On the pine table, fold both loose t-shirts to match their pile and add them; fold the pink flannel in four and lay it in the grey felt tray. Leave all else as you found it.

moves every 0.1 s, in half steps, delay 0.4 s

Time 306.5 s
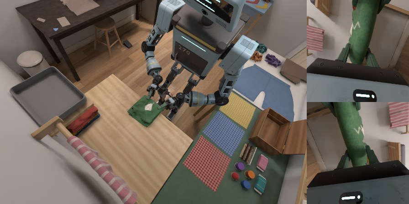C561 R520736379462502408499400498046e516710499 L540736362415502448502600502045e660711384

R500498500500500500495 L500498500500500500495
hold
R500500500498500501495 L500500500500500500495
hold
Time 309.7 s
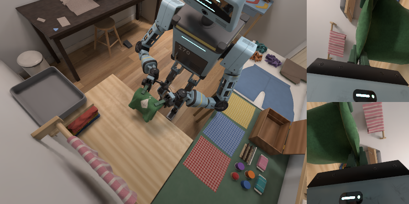C561 R506688363462486408510401511010e502705486 L526687345416485448490599489009e649707368

R490474487e482488483 L489476488497500502500
Re492494493 L496490495
R500498500
hold
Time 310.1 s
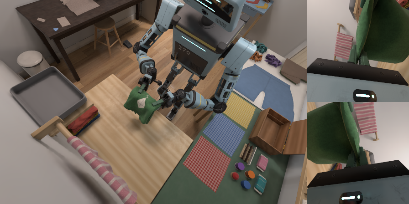C561 R501677357463479410514402517010e499702479 L521676340416479450486598483009e642704362

hold
hold
hold
hold
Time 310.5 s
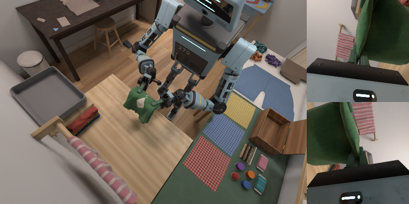C561 R501675357463479410515403517010e497701478 L521675339416479450486597483009e642703361

hold
hold
hold
hold
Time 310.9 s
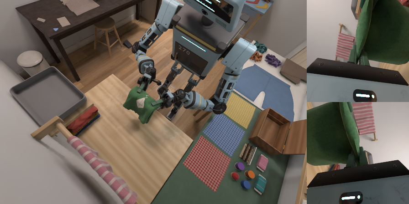C561 R500675357463479410515403517010e497701478 L521675339416479450486597483009e642703361

hold
hold
hold
hold
hold
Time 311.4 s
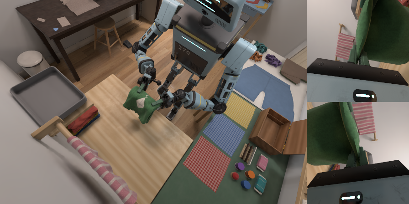C561 R500675357463479410515403517010e497701478 L521675339416479450486597483009e642703361

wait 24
B501499500
B503496500
B507492500
B510487501
R497502500 B514482501
B517478501
B520475501
B522471501
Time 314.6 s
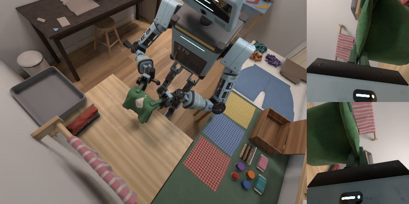C561 R497675357463479410515403517010e493701478 L517675339416479450485597483009e638703361

B524469501
B526466501
B528464501
B529463501
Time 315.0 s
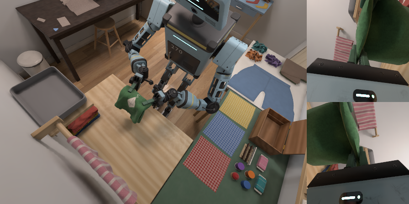C561 R484675356463479409515403517010e480701478 L504675339417479449486597483009e625703362

B529463501
B529463501
B529463502
B528463502
